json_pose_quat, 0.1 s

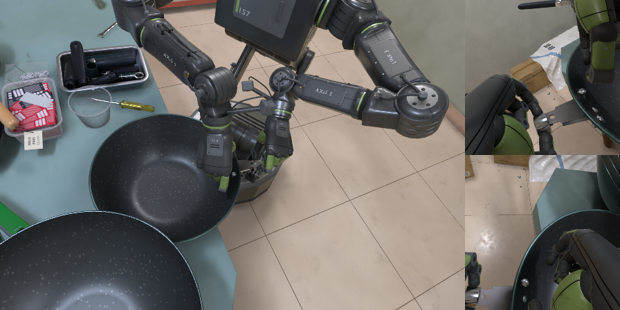R 489 147 121, -33 14 -93, 90 36 -26, 30, tips 16 15 109, 16 78 110, 6 44 75, -10 40 66, -21 39 59. L 420 197 85, 39 -9 -92, -74 -62 -25, 12, tips 18 -28 107, 17 -65 108, 6 -45 64, -10 -43 56, -22 -42 51. Camera 849 244 750, -53 -15 -83, -48 86 16
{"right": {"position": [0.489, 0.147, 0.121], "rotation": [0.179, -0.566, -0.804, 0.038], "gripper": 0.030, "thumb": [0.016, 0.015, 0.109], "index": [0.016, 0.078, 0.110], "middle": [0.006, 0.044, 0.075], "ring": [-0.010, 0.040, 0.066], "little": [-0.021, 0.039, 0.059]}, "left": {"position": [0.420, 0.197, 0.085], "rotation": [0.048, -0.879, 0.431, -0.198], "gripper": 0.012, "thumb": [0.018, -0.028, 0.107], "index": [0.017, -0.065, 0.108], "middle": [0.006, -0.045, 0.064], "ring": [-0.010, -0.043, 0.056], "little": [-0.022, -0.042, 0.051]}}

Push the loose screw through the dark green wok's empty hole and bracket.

{"right": {"position": [0.489, 0.147, 0.120], "rotation": [0.189, -0.552, -0.812, 0.003], "gripper": 0.017, "thumb": [0.017, 0.025, 0.106], "index": [0.017, 0.068, 0.108], "ring": [-0.010, 0.041, 0.066]}, "left": {"position": [0.421, 0.197, 0.085], "rotation": [0.049, -0.879, 0.431, -0.198], "gripper": 0.000, "thumb": [0.018, -0.030, 0.106], "index": [0.018, -0.058, 0.105], "little": [-0.022, -0.042, 0.052]}}
